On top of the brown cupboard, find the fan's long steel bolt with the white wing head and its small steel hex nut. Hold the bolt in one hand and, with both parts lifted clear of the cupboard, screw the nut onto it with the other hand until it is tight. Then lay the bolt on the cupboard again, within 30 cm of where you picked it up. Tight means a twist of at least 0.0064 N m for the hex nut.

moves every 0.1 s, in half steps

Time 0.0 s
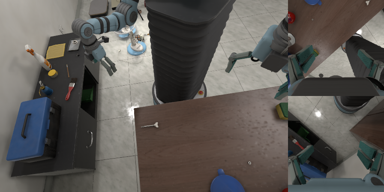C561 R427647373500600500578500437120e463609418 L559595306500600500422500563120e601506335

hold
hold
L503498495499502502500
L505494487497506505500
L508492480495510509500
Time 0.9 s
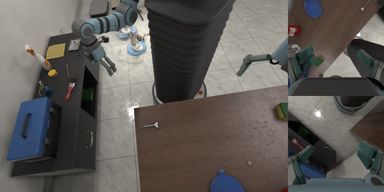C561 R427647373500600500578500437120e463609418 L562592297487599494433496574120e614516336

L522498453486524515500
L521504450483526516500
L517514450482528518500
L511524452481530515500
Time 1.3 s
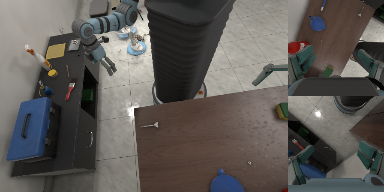C561 R427647373500600500578500437120e463609418 L567593286472595487450497586120e626537336

L499536457481532515500e508626488
L482544461483534516500e487638486
L460552468484538514500
L438556477485540512500
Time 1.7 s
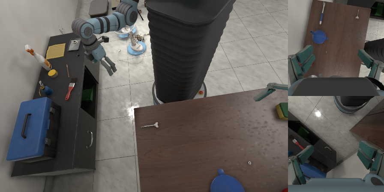C561 R427647373500600500578500437120e463608418 L564602278456589485475503597120e623565334

L413560485485544512500
L395556489486542511500
L384558490488534505500
L379560490495520497500
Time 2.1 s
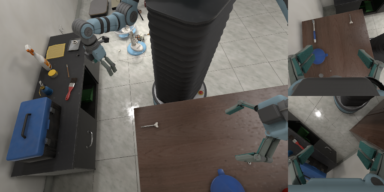C561 R427647373500600500578500437120e463609418 L542616275446584494506511599120e599589328

L380562493504504488500
L376562502512490481500
L379552517515480474500
L383538535515478470500
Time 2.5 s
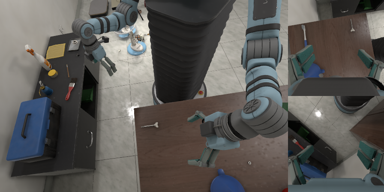C561 R427647373500600500578500437120e463609418 L515629275456590501503500600120e566593327

L390522547512482468500
L399506556508486466500
L413494561503492468500
L425484558498496470500
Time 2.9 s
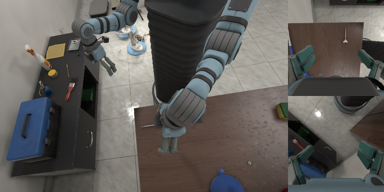C561 R427647373500600500578500437120e463609418 L494632286479598505492493599120e540586332

L439480554496498473500
L455478544494500477500
L469480534496502482500
L478484525495502488500
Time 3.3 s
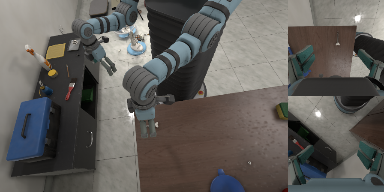C561 R427647373500600500578500437120e463608418 L483627296497600501491498600120e526578338

L488492514496502494500
hold
hold
hold
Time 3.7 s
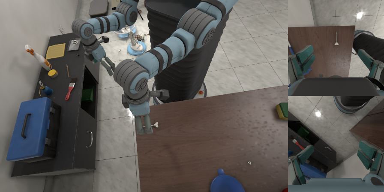C561 R427647373500600500578500437120e463608418 L481626298500600500492500600120e524576340

hold
R515500474489518490460 L501500503500500500460
R531500444479540480460 L501498503500500500460
R547494421473556468460 L500498500500500500460
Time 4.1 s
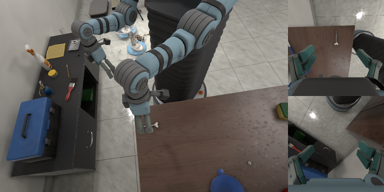C561 R430647367506599492567490427112e463608416 L481626298500600500492500600109e524577340

R559486407472568459460 L501500498500500500460
R563476407474570451460 L501500498500500500460
R563468411479570444460 L500498500500500500460
R561460416484568438460 L500498500500500500472
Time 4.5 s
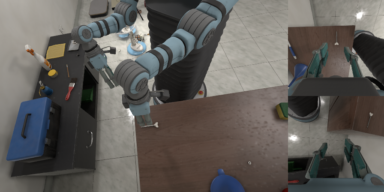C561 R444643347529589466514461409042e463605413 L481626298500600500492500600039e524576340

R560452423489564434476
R554446429493560429500
R549442435499556428500
R539446450501544436500
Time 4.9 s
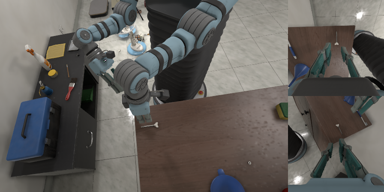C561 R456632332550568446453468418018e463603410 L481626298500600500492500600030e524576340

R528454463503534445500
R520466474503524459500
R514476482501516471500
R507486490499508484500
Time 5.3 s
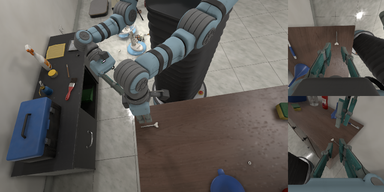C561 R461624325557553437431488428018e463602409 L481626298500600500492500600030e524576340

hold
hold
hold
R500504500 L499504502
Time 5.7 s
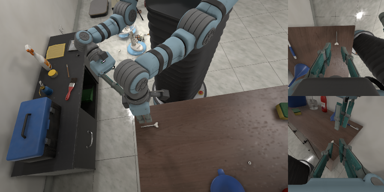C561 R461623325558551436430490429018e463602409 L481626298500600500492500600030e524576340

R500516500e500516500 L499514502e500518500
R500530500e500534500 L502530501e500534500
R499544502e500544500 L500544500e500544500
R500552500e500544500 L499552497e500544500
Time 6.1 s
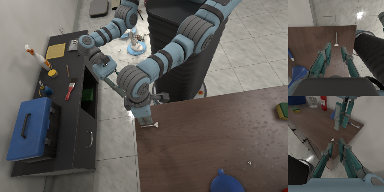C561 R461629325558551436431490429018e463608410 L481631298500600500492500600030e524582340

R500546500e500542500 L500546500e500544500
R500540500e500542500 L500540500e500542500
R500540500e500542500 L500538500e500542500
R500542500e500542500 L502542501e500544500
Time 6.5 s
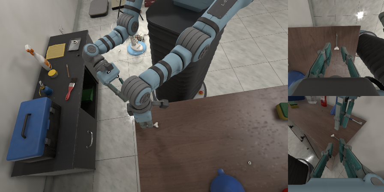C561 R461640325558551436430490429018e463618410 L481643298500600500492500600030e524592340

R500538500e500540500 L500540500e500540500
R500538500e500540500 L500538500e500540500
R502530501e501540498 L500528500e500538500
R502514501e501526498 L500514500e498524499
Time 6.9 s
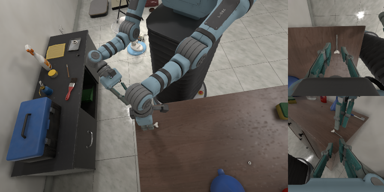C561 R461648325558551436430490429018e463627409 L481650298500600500492500600030e524601340

hold
hold
hold
hold
